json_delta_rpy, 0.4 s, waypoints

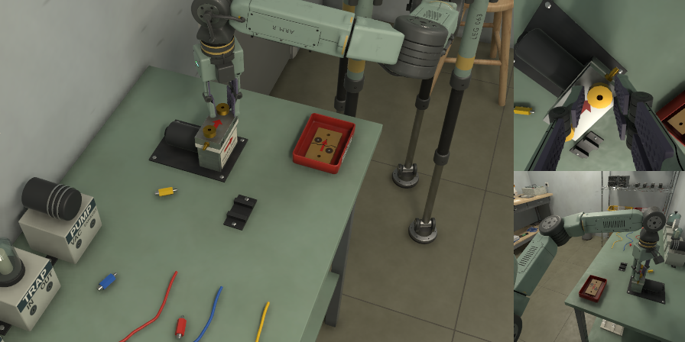R 479 -471 118, 0 0 -100, -33 94 0, 33. Base. Camera 1483 -398 1057, -66 0 -75, 1 100 -2

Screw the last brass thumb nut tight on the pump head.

{"arm": {"position": {"x": -1.2, "y": 0.0, "z": 0.4}, "rotation": {"roll": 0.0, "pitch": 0.0, "yaw": 56.8}}, "base": {"forward": 0.3, "left": -0.7, "turn_left": 0.0}}
